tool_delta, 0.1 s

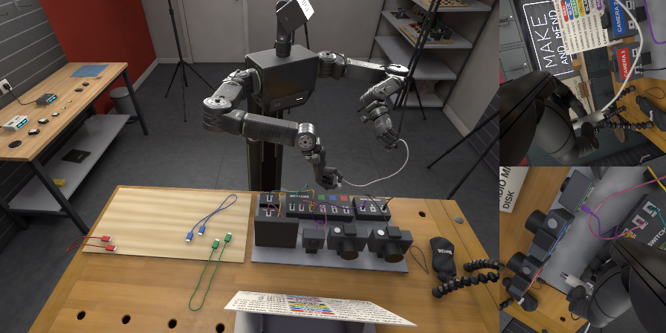R 273 660 622, 90 34 -28, -36 93 0, 0, tips 15 30 91, 15 49 92, 5 38 52, -9 36 47, -18 35 43. L 493 629 764, 65 57 -51, 58 6 81, 3, tips 15 -26 91, 16 -44 92, 6 -38 52, -9 -36 47, -18 -35 43. Base. Camera 925, -2 68 74, 100 4 0

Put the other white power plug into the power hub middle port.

R501533550489503497501t501510495i502490494m500500500r500500500l501499500 L509502520497495498498t502493498i501506496m500500500r500500500l501501501 B500500500
